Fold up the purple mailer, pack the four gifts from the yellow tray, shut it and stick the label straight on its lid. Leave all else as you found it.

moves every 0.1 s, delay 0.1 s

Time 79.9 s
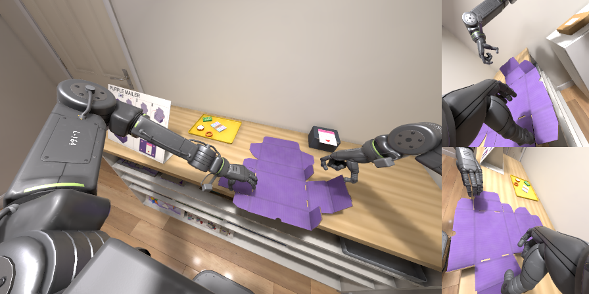C544 R595602319500596472458526587032t513509591i513570592m505537562r492534556l482533550e627554240 L522623320524597500403524502070t513502605i518420605m503420605r490419602l477420590e428544323

R489494496476526485500e475454537 L498500498500501500500
R491495496481521488500e477462530
R494496496487515491500e482473521
R497497497
hold
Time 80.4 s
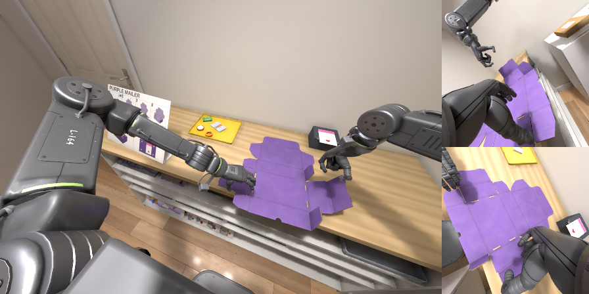C544 R591600317503584445492555583032t513509591i513570592m505537562r492534556l482533550e619540252 L521623320524597499403524504070t513502605i518420605m503420605r490419602l477420590e428543322

hold
hold
hold
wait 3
R499499497
hold
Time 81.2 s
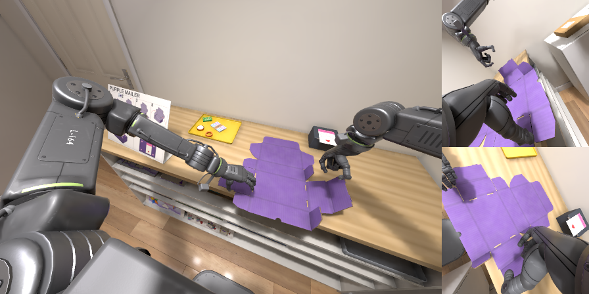C544 R591600317503582443496557582032t513509591i513570592m505537562r492534556l482533550e618538253 L521623320524597499403524504070t513502605i518420605m503420605r490419602l477420590e428543323

hold
hold
R500500499
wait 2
Rt500499501i500502501m500500501
Rt501492507i500511503m499503511r500499504l501500501
Rt501481509i501526503m498521529r498508524l501499512
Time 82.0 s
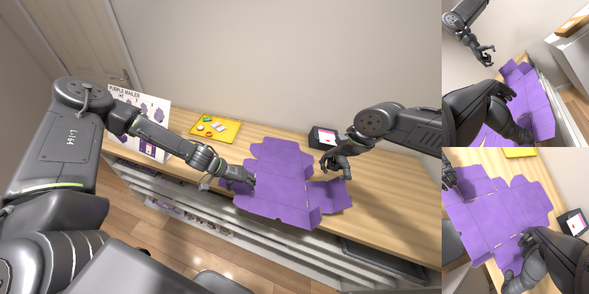C544 R591600316503582443496557582033t513508592i513571592m505537563r492534556l482533550e618538253 L521623320524597499403524504070t513502605i518420605m503420605r490419602l477420590e428543322

Rt500471504i504533499m498555532r497538540l497518534
Rt499468492i505528495m499567517r496566532l492551533
Rt499477489i504516494m500550501r498564511l491571507
Rm500524494r501539494l493553490
Rm500510495r502515493l498526483
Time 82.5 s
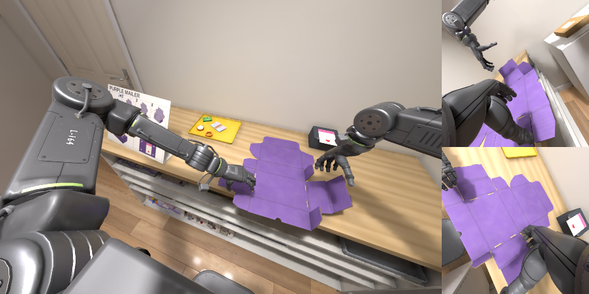C544 R591600316503582443496557582081t513473593i517609590m503604594r488598595l474590583e618538253 L521623320524597499403524504070t513502605i518420605m503420605r490419602l477420590e428543322

Rr501510494l501508491
Rr501507496 Li500499500
Lt500502500i499497500m500511498r500506500l499500500
Lt500505500i497494500m501531486r500528493l501516503
Lt500507499i496493499m502541467r501544474l505540493
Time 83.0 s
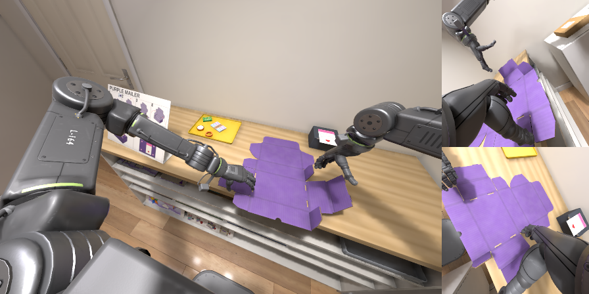C544 R591600316503582443496557582081t513468589i518610590m503611591r489611588l474605570e618538253 L521623320524597499403524504069t513503605i517418605m503426604r490423602l477421590e428543323

Lt500506499m502530462r502538459l506546471
Lm501513475r502519462l502528459
Ll500507469
Li499499500m500501495l499498487
Lm500500496r500500498l501500497
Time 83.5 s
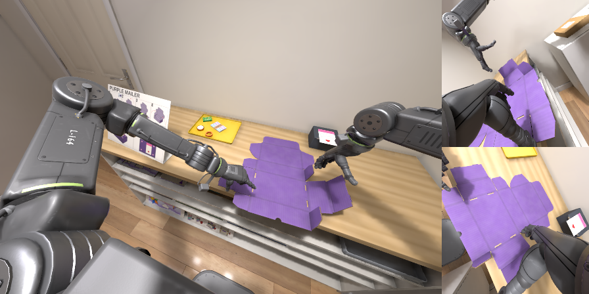C544 R591600316503582443496557582081t513468589i518610590m503611591r490611588l474605570e618538253 L521623320524597499403524504060t513510603i513412604m505463566r492466557l481468554e428543322

R492509501t500505504i500494504m500495504r500495504l501497504e494498509 L499511499t500492500i499505501r500500499l501500497
R478526506e488500518 L499532500t500488497i500510498
R466544509i500495504m500495504r500495504e482507529 L498543500t500485490i500516490
R459557512t500502502l501498502e480519534 L497540501t500488487i500513486
R464565510e483530531 L498527500t500490497i500507499m500500499r500500499l500500499
